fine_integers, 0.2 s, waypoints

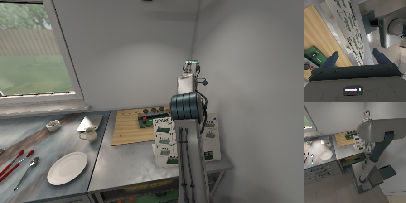R 557 -138 1237, -27 12 -95, -92 27 30, 110. Base. Camera 15 136 1584, 87 -13 -48, -14 -99 0
55715,-13766,123734,17745,-23788,-4012,10981,0,0,0

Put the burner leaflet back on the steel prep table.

54977,-11586,126610,12992,-28976,-3324,11000,2,1,-1
